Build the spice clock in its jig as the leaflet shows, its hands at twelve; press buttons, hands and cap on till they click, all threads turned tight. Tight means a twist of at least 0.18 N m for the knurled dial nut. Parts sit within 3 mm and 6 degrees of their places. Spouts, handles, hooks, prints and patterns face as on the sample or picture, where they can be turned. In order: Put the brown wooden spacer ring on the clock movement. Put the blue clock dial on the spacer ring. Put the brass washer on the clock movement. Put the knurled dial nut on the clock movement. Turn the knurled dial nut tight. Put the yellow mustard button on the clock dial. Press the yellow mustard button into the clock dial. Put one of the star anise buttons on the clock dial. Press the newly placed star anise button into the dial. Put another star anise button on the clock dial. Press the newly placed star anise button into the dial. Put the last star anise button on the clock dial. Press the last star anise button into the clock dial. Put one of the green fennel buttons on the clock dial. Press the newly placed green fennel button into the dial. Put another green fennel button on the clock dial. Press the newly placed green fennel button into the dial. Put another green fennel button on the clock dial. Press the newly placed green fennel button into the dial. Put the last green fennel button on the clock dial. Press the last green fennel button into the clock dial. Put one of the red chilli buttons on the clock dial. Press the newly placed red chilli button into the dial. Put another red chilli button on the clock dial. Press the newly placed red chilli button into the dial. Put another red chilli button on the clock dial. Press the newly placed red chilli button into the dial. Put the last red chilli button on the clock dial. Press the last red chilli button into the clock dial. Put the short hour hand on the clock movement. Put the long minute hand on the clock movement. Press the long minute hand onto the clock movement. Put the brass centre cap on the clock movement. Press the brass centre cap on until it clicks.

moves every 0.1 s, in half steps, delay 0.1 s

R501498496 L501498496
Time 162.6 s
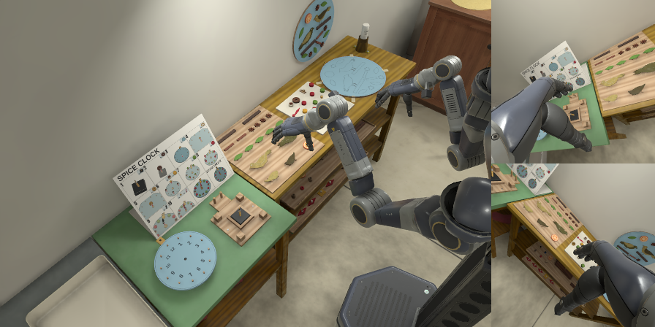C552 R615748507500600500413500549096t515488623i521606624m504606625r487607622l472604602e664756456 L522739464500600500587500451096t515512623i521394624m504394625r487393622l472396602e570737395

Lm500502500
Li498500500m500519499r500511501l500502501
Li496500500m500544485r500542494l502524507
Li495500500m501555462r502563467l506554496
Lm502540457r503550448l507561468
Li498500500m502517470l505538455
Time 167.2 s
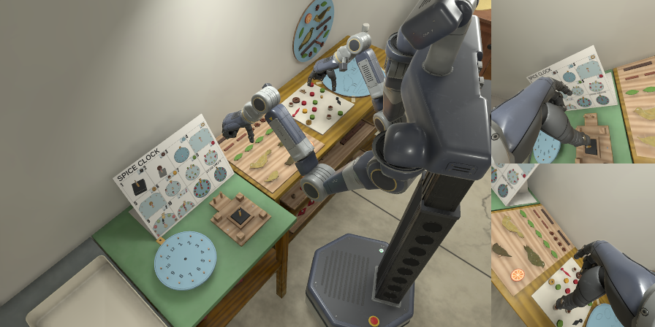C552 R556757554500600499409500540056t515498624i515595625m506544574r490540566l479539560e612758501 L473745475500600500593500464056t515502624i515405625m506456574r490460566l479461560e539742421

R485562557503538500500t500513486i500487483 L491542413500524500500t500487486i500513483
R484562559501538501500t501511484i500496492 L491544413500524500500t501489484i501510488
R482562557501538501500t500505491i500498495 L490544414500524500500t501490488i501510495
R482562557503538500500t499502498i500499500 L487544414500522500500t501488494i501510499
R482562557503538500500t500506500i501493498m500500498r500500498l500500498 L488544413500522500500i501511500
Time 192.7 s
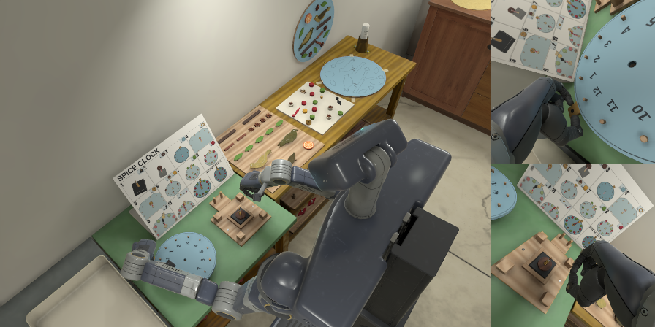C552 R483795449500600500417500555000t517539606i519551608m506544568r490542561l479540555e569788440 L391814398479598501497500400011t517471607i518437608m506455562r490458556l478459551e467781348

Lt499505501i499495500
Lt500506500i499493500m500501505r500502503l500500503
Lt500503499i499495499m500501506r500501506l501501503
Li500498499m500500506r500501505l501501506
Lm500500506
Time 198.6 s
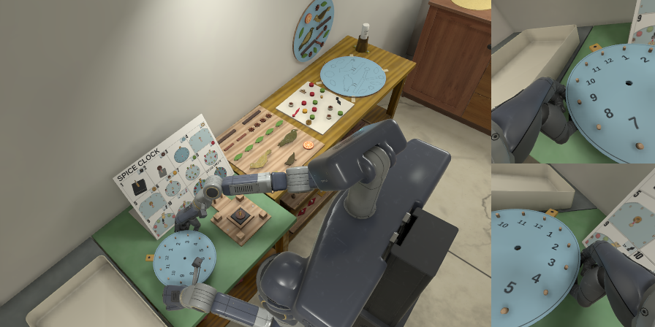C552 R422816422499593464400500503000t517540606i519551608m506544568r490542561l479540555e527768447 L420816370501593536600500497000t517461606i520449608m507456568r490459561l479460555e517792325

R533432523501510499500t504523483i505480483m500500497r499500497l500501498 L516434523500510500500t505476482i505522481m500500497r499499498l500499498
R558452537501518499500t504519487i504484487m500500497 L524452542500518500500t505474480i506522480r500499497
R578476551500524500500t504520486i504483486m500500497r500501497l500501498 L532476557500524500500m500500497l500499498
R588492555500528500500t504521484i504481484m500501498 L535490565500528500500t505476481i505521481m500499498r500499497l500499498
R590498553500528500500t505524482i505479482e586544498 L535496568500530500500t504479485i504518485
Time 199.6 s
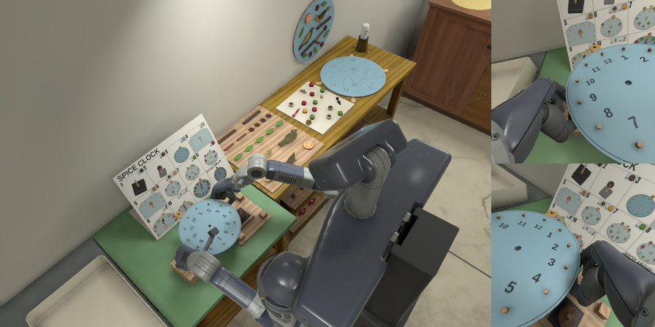C552 R457802445485593467409500542000t517541606i520550607m507545563r490542556l478542552e561784447 L435802397516593532591500458000t517459606i520450608m507455564r490458557l479458552e507793331

R585500543500528497500t504521484r500500501 L538500574500530500500t504479484i504519484
R582500543500528497500 L540498575501528501500
R580504544501524499500 L541500573501524501500
R569508540501516499500 L542504563500516500500
R554514536500510500500 L540510548500510500500
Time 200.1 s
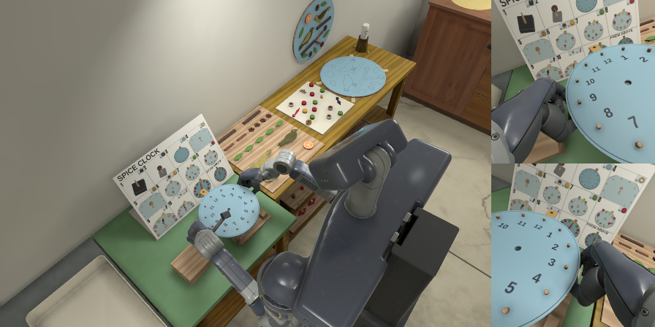C552 R479802458477593473424500565000t517541606i519550607m507545564r490542557l478542552e574792427 L446803418523593527576500435000t517459606i520450608m507455565r490458558l479458552e500793337

R533524523 L528518529
R516528509 L513524512
R504518501 L506518503
hold
hold
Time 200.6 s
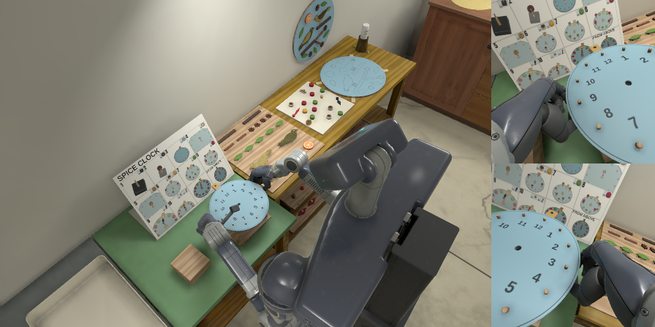C552 R487807464475593474427500568000t517541606i519550607m507545564r490542557l478542552e575793417 L452807425525593526573500432000t517459606i520450608m507455565r490458558l479458552e500793337

R501500499
R501502499
R501510496501502499500 L500508497500502500500
R500518494 L497518497
R498522493 L498522496
R500522497 L500522497
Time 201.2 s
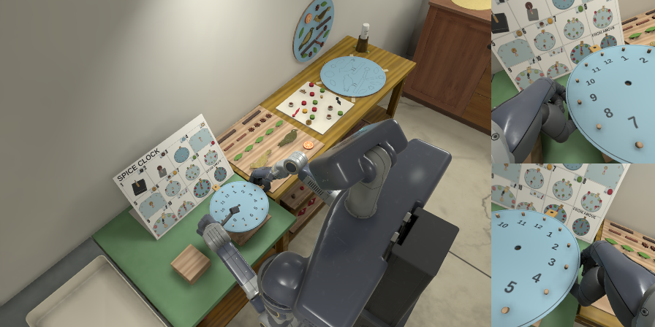C552 R487809463476593474427500568000t517541606i519550607m507545564r490542557l478542552e575793415 L452810425525593526573499431000t517459606i520450608m507455565r490458558l479458552e501793336

R501522499 L501524499
R501520499 L501520499
R501512499 L501510499
L501502499
hold
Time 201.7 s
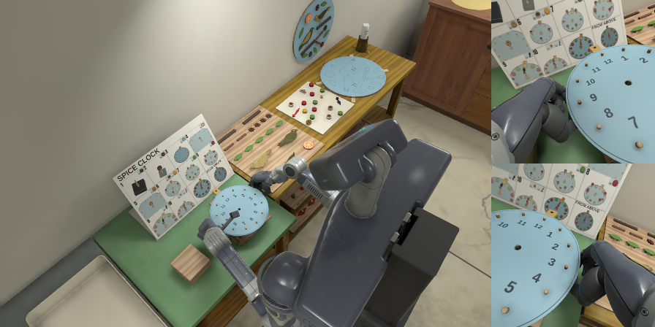C552 R487815463476593474427500568000t517541606i519550607m507545564r490542557l478542552e575793411 L451815425525593526573500431000t517459606i520450608m507455565r490458558l479458552e502793335

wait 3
R500498497
hold
hold
R501506499 L501506499
R503514500 L503514500
R503518500 L503518500
R501518499 L501518501
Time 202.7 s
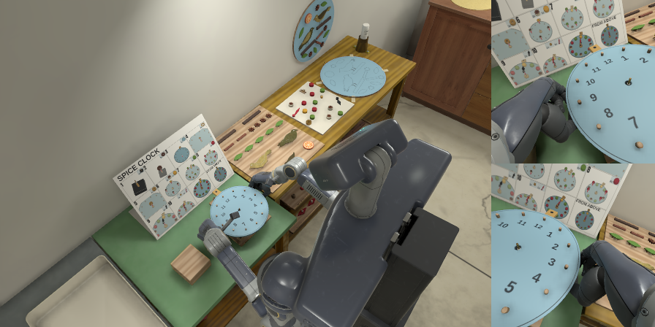C552 R487817463476593474427500568000t517541606i519550607m507545564r490542557l478542552e575793411 L451817425525593526573499431000t517459606i520450608m507455565r490458558l479458552e503793334

R501518499 L501518499
R501516499 L501516499
R501516499 L501516499
R501516499 L501516499
R506510503 L497510494
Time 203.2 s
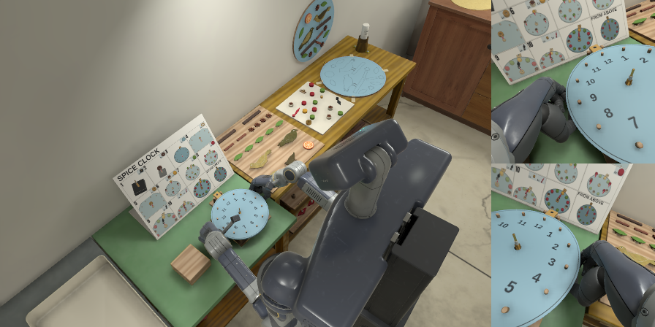C552 R487822463476593474427500568000t517541606i519550607m507545564r490542557l478542552e575793408 L451822425525593526573499431000t517459606i520450608m507455565r490458558l479458552e504793333

R512504508 L491504489
R515498514i505481484 L487498485
R515494514 L488496483
R510494510 L494496489
hold
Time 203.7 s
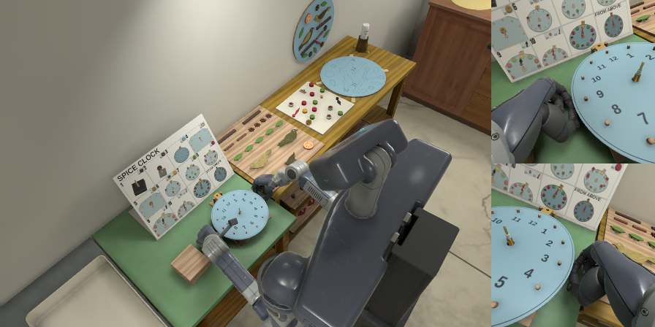C552 R490823466476593474427500568000t517541606i519550607m507545564r490542557l478542552e575793408 L449823423525593526573500431000t517459606i520450608m507455565r490458558l479458552e504793333

L500498497
Lt504481485i504517485m500500498r500499498l500500499
Rt504519485i504483485m500501498r500501498l500500499 Lt503484488i503514488m500500497l500500498
Rt503516488i503486488m500500497l500501498 Lt503487491i503511491r500499498
Rt503513491i503489491m500501497r500501498 Lt502490492i502509493m500499497r499499498l500499498
